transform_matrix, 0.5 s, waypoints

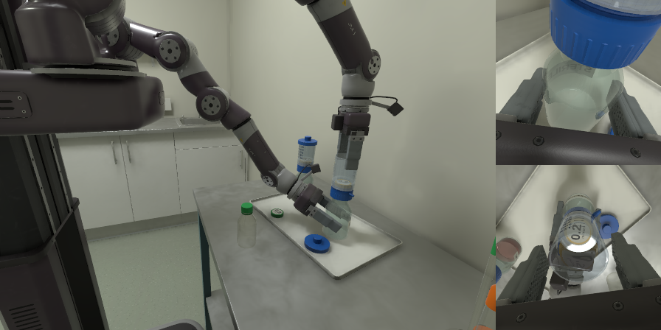R 582 -144 229, 1 -1 -100, -46 -89 0, 73. L 583 -146 52, 59 -68 -44, -76 -65 0, 70. Base. Camera 144 -584 406, 33 88 -33, 94 -35 1
right matrix: 0.886 -0.463 0.007 0.582 -0.463 -0.886 -0.006 -0.144 0.009 0.002 -1.000 0.229; gripper: 0.073
left matrix: 0.284 -0.756 0.589 0.583 -0.331 -0.654 -0.680 -0.146 0.900 -0.002 -0.436 0.052; gripper: 0.070
base: 0.000 0.000 0.000

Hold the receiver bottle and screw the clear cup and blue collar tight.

right matrix: 0.990 -0.143 0.006 0.582 -0.143 -0.990 -0.005 -0.144 0.006 0.004 -1.000 0.229; gripper: 0.049
left matrix: 0.288 -0.757 0.587 0.583 -0.329 -0.653 -0.682 -0.146 0.899 0.003 -0.437 0.052; gripper: 0.058
